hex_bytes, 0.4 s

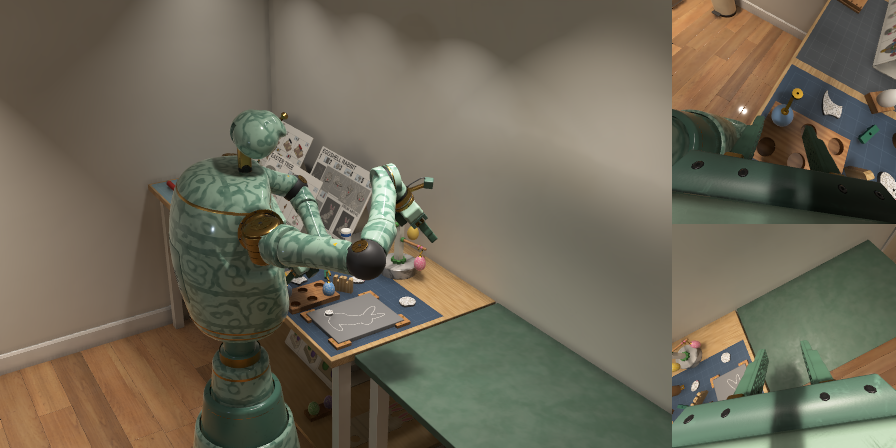R 248 900 1833, 58 80 17, 27 1 -96, 46. L -139 1261 2230, -47 77 44, 66 -2 75, 54. Base. Camera 1368, 0 43 90, 100 0 0

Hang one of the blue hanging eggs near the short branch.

80080080080080080095A7AE820A9780B7E1802823800800800
